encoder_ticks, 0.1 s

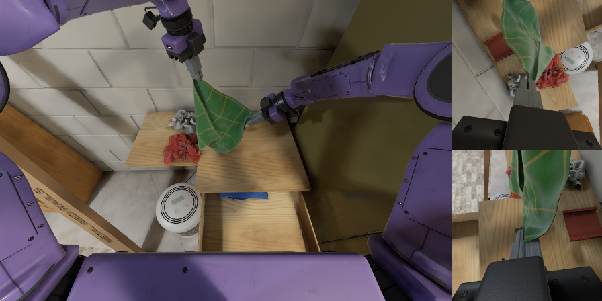R joints 143 7 6 93 61 -60 -105, 565 -100 1110, 10 68 -73, 99 0 14, 5. L joints 154 -2 21 68 22 -87 -82, 578 87 1293, 19 -13 -97, -78 58 -23, 2. Torso joints 824. Base. Head 0 54. Camera 123 0 1530, 58 0 -81, 0 -100 0
3672,2126,2122,3106,2737,1360,848,5,3799,2029,2287,2827,2293,1052,1117,2,824,0,0,2048,2047,2666

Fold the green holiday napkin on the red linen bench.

3710,2109,2094,3107,2712,1349,873,0,3809,2046,2273,2861,2314,1105,1168,0,824,0,0,2048,2047,2665
